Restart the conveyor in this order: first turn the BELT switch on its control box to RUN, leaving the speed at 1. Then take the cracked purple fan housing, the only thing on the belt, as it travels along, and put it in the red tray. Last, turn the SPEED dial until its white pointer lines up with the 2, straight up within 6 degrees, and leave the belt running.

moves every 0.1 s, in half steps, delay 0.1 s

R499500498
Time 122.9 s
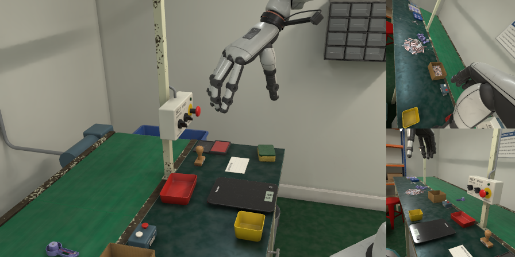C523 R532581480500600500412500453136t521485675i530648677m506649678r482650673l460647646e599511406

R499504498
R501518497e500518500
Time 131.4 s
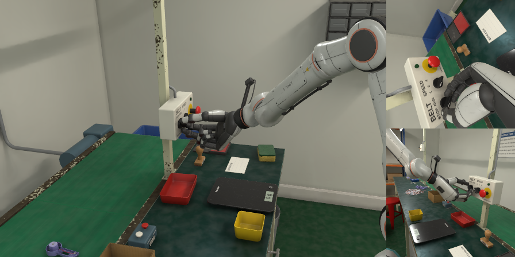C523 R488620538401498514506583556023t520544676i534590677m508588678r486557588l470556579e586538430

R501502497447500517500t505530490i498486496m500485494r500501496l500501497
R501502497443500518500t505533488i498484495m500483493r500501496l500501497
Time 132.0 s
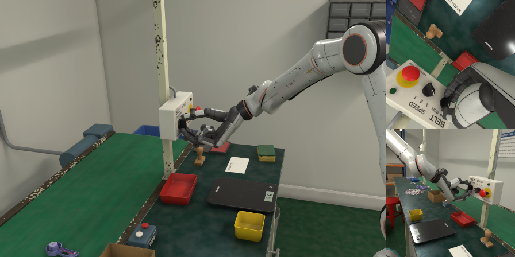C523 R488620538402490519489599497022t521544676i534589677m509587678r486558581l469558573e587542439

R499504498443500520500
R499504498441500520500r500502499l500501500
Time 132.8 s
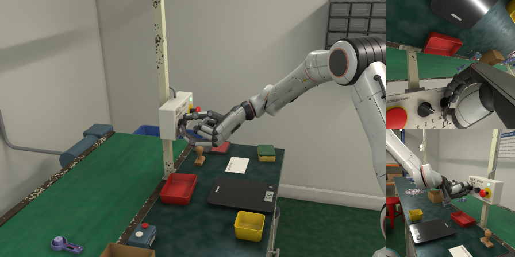C523 R489620538405486527471572437022t521544676i534588677m509587678r486561579l468560572e586551452

hold
R499502496500500500500
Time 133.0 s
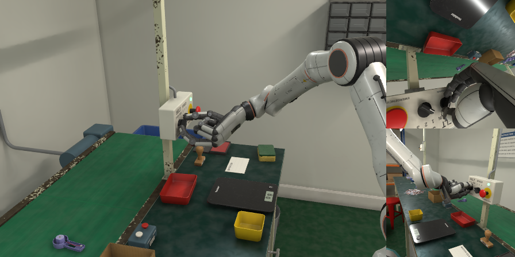C523 R489620538405486527471572437022t520544676i534588677m509587678r486561579l468560572e586551452

R501502496t504528491i497489497m500487494
R510502491t501511497i499496499m500495498
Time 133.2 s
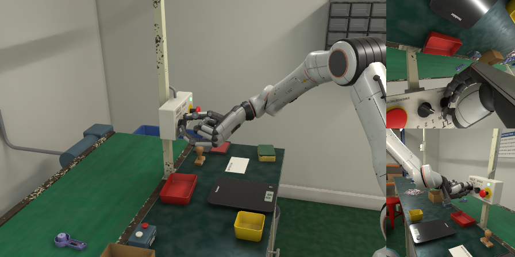C523 R489620538405486527471572437022t520544676i534588677m509587678r486561579l468560572e586551452

R520504483t500499500i500501500m500501500
R533510458503496497500t500499500
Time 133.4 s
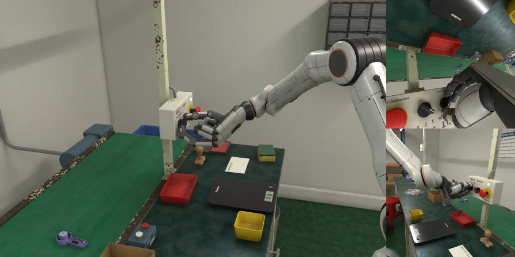C523 R489620538405486527471572437023t521544677i534589678m509587678r486561579l468560572e586551452

R539518429508490491500t500500499i500502500m500504501
R520528408518480484500t500499499i500504500m500505500r500499501l500499501
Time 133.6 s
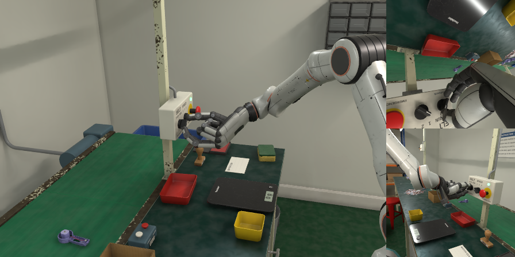C523 R492622535404487526473573437026t520541677i534589677m509587678r486561579l468560572e587549450

R498542392526466477500t500492500i500510500m500510500r500498506l501498505
R482546380538450467500t500487501i500515501m500514500r500498505l501497507
